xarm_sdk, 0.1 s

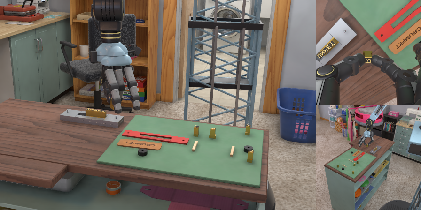R 636 -380 920, 5 4 -100, 81 59 7, 8, tips 0 -18 175, 30 95 177, 0 14 177, -30 96 176. Camera 1850 -148 1359, -93 -7 -35, -9 100 3
arm.set_servo_cartesian([635.9, -380.3, 919.7, 176.2, 0.1, 126.0])
arm.set_gripper_position(47)
arm.move_thumb(0.0, -17.8, 175.1)
arm.move_index(30.3, 94.7, 176.6)
arm.move_middle(0.0, 14.0, 177.2)
arm.move_ring(-30.3, 95.7, 176.3)

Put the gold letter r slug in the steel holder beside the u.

arm.set_servo_cartesian([607.0, -417.6, 919.9, 176.8, -0.3, 107.5])
arm.set_gripper_position(0)
arm.move_thumb(0.0, -8.1, 171.6)
arm.move_index(30.3, 94.9, 176.5)
arm.move_middle(0.0, -2.8, 170.2)
arm.move_ring(-30.3, 96.2, 175.9)
